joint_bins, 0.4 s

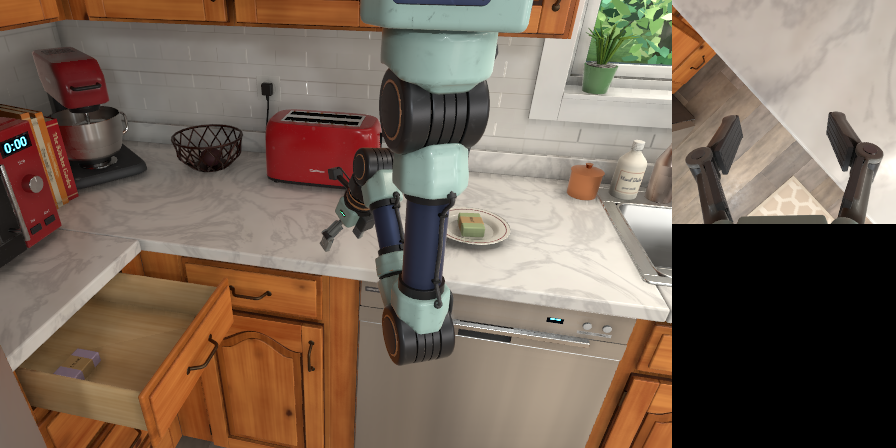R joints 64 -11 145 11 -109 162, 171 -256 241, 34 -29 -90, -65 -76 0, 78. Torso joints 400. Camera -15 637 800, 19 -85 -50, -98 -22 1

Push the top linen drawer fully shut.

65 127 117 130 145 131 208 128
